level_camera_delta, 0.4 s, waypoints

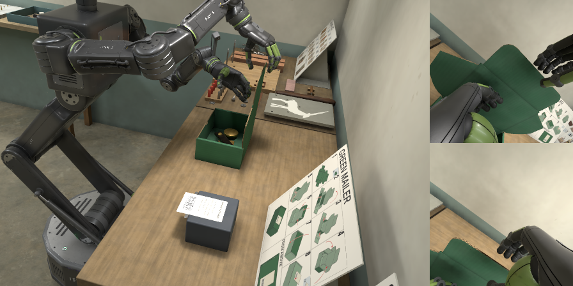R 181 371 1046, 12 99 -3, 96 -12 -25, 45, tips 15 17 124, 21 77 125, 4 77 125, -12 77 122, -28 80 109. L 110 470 1078, 2 17 -99, -98 -19 -5, 80, tips 15 1 124, 21 -94 125, 4 -94 125, -12 -94 122, -27 -96 107. Base. Camera 1507, 5 54 84, 99 -10 0

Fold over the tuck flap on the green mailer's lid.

R495527500500499499499t500501500i500500500r500500500l500500500 L521500461500500500500t500500500i500500500m500500500r500500500l500500500 B500500500
